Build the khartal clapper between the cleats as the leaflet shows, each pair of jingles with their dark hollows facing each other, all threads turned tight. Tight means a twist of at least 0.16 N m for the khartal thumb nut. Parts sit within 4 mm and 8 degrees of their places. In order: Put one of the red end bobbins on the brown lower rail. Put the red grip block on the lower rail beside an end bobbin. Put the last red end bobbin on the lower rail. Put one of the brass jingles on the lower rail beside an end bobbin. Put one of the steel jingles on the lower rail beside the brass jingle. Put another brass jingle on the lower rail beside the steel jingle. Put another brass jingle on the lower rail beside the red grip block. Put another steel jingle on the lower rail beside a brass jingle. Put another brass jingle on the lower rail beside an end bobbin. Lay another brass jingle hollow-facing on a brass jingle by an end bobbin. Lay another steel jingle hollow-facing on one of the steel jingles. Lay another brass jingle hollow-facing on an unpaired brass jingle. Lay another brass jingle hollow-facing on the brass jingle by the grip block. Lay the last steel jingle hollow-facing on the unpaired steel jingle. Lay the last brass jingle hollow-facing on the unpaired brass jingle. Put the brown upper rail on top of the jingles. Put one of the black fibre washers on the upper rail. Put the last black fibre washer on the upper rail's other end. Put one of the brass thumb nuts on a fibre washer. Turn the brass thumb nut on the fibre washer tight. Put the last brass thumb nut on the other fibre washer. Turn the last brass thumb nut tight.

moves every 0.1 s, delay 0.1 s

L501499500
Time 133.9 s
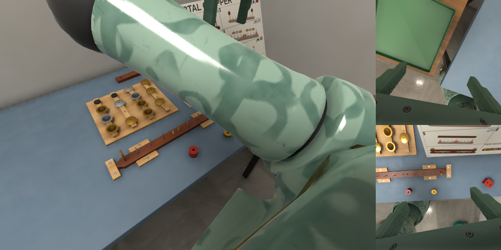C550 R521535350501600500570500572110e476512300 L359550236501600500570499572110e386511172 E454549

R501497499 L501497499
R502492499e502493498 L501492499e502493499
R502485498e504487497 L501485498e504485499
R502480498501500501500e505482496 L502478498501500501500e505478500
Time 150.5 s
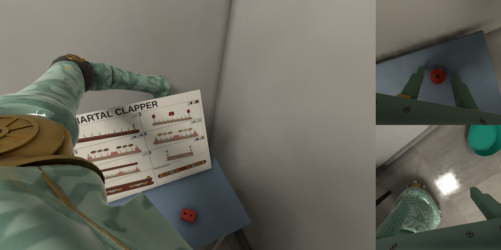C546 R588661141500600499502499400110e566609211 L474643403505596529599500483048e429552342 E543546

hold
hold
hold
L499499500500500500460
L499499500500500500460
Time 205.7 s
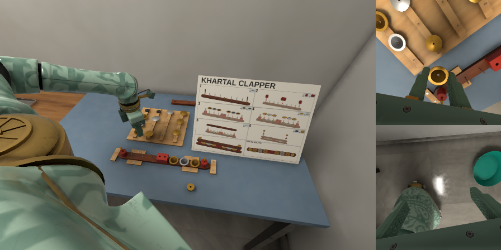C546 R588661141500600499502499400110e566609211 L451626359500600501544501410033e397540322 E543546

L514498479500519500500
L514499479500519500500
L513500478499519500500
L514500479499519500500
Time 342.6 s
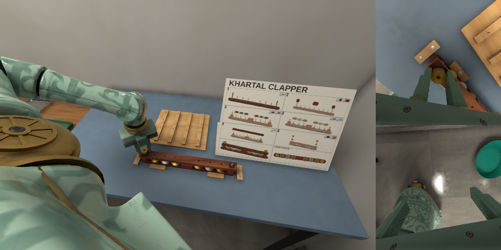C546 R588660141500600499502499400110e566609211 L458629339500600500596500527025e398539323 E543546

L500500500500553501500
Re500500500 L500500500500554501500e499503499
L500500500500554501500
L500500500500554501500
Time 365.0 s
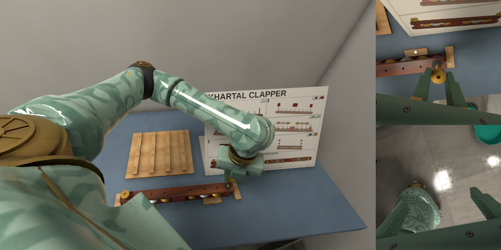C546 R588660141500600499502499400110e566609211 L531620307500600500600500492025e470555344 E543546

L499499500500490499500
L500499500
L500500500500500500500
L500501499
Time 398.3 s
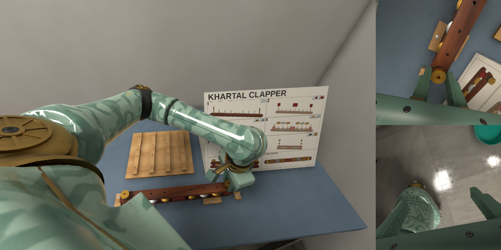C546 R588660141500600499502499400110e566609211 L530630307499600500489500599026e466572339 E543546

L500500499500531500500
L500500499500511500500
hold
hold
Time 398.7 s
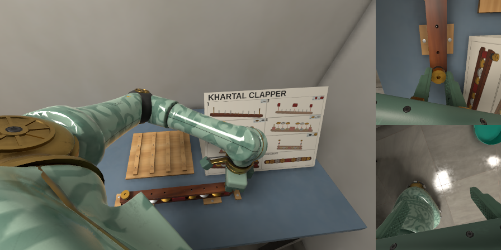C546 R588660141500600499502499400110e566609211 L531630307500600500516500599023e466573339 E543546

L499500500500523500500
L499500500500544500500
L500500500500552500500
L500500500500549501500
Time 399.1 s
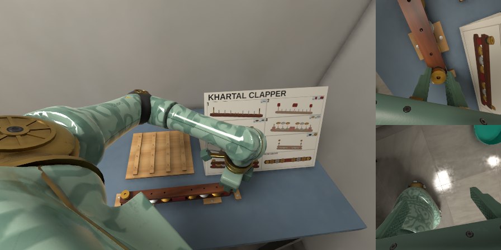C546 R588660141500600499502499400110e566609211 L531630307500600500562500578026e465574338 E543546

L500500500500532501500
L500500500500512500500
hold
hold
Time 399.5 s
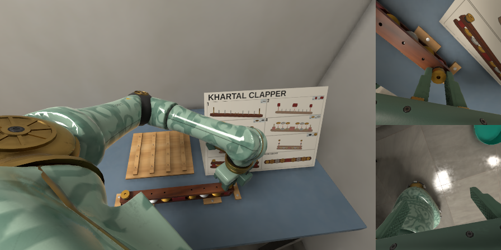C546 R588660141500600499502499400110e566609211 L531630307500600500582501558023e465574338 E543546

L500500500500500500523
hold
hold
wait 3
L499487500
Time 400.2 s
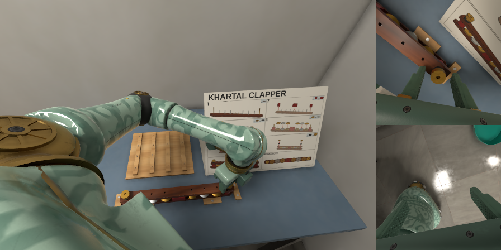C546 R588660141500600499502499400110e566609211 L531630307500600500582501558046e465574338 E543546

L499474500
L497464502500497500500
L494459504500494500500
L492455506500491500500
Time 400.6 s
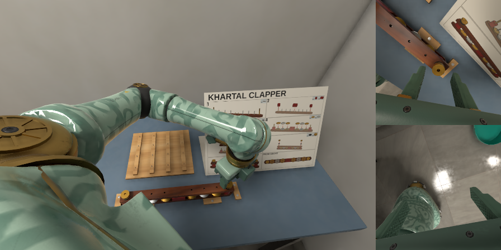C546 R588660141500600499502499400110e566609211 L530618308500600500580500560046e465565342 E543546

L490454508500489500500
L490460507500490500500
L492469506500492501500
L495483503500495501500
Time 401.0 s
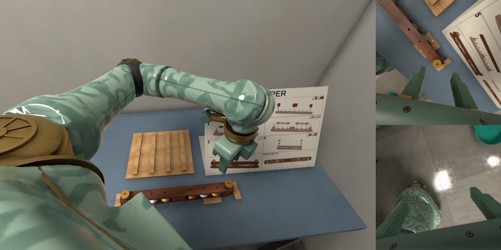C546 R588660141500600499502499400110e566609211 L526601311501600500571499571046e463551346 E543546

L498494501
L500499500
hold
hold
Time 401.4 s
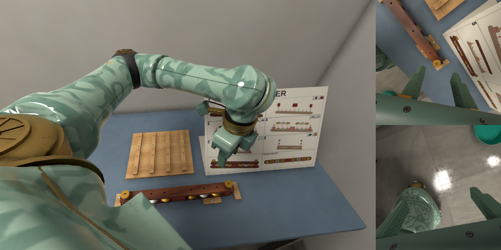C546 R588660141500600499502499400110e566609211 L525598312500600500568500573046e462550346 E543546

hold
hold
hold
hold
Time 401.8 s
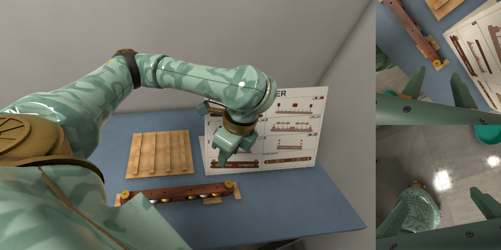C546 R588660141500600499502499400110e566609211 L525598312500600500569500573046e462550346 E543546

hold
hold
hold
hold
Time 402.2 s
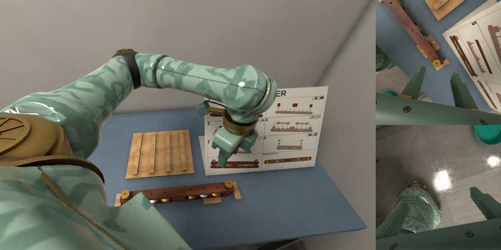C546 R588660141500600499502499400110e566609211 L525598312500600500569500573046e462550346 E543546

done
